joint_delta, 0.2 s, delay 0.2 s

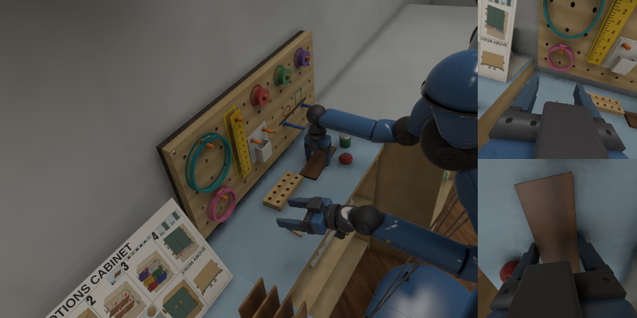R joints -2 21 74 0 -95 -90, 567 -200 14, 0 0 -100, 100 4 0, 73. L joints 5 -35 137 -6 -26 6, 433 257 227, 96 13 -24, 13 -99 0, 69. Torso joints 664. Base. Camera 37 819 1016, 53 -56 -64, -80 -57 -17

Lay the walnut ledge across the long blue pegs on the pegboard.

R500499493500508500490 L500499493499509501500 T519 B500500500
